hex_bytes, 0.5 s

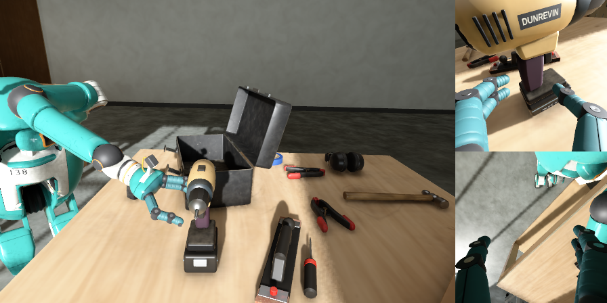R -682 14 586, 0 100 0, 72 0 70, 126, tips 0 -75 146, 12 74 147, -12 74 147. L -86 337 567, 87 39 -31, -41 22 -88, 67, tips 0 43 146, 12 -42 147, -12 -42 147. Camera 1332, 1 33 95, 100 -2 0

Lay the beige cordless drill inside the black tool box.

8008008008008008000008008008008008008008008008008697F6A7E7FB9D97FDA7E80075E8018008A580180089E800
